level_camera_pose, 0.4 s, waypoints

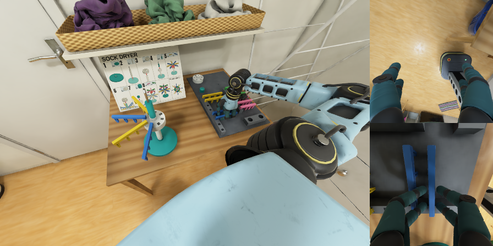R 210 518 427, -5 100 -2, 32 -1 -95, 17, tips 19 -16 131, 19 17 131, -19 17 131, -19 -17 131. L -484 335 -68, 0 100 0, 79 0 62, 112, tips 19 66 131, 19 -66 131, -19 -66 131, -19 66 131. Base. Head -38 54. Camera 572, 0 81 59, 100 0 0
R552629357495600498532499405017t500500500i500500500m500500500r500500500 L379584233500600500579500562112t500500500i500500500m500500500r500500500 B500500500 E500500

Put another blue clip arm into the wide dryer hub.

R553631357495600498532499405000t500508499i500491499m500491499r500510498
